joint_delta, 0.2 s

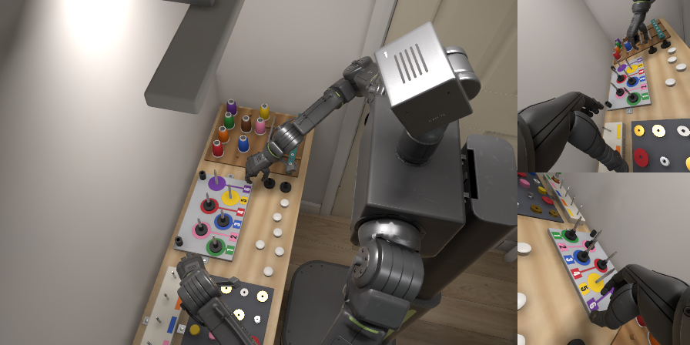R joints 12 58 -52 121 20 -49 40, 391 -188 95, 0 0 -100, 91 42 0, 17, tips 12 19 104, 13 60 105, 5 37 63, -8 33 55, -18 33 50. L joints 17 47 -26 115 63 -69 -19, 452 188 196, 0 0 -100, -57 82 0, 81, tips 13 10 103, 18 -89 104, 3 -89 105, -11 -90 102, -24 -88 86. Torso joints 820. Base. Camera 236 504 1201, 12 -54 -83, -98 -21 0

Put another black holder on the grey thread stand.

R362572533537381565606499t500500500i500500500m500500500r500500500l501500499 L500500500500499500500500 B500500500
